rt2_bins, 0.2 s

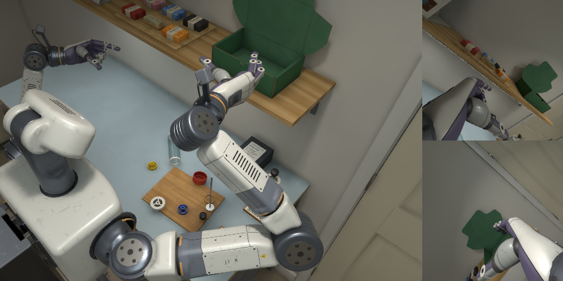R 453 -139 715, 63 78 0, 78 -63 -2, 96, tips 15 -12 123, 21 106 124, 4 106 125, -13 107 122, -28 104 102. L 433 345 502, 35 -92 -15, -93 -36 -2, 67, tips 15 10 124, 15 -101 125, 6 -44 74, -10 -40 66, -21 -39 61. Camera -70 -534 1160, 52 43 -74, 67 -74 3

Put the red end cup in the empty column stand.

0 128 128 128 128 128 128 0 128 128 128 128 128 128 128 128 128 128 128 128 128 128 128 143 125 112 131 134 134 105 128 131 128 128 129 127 128 128 128 128 128 128 128 128 128
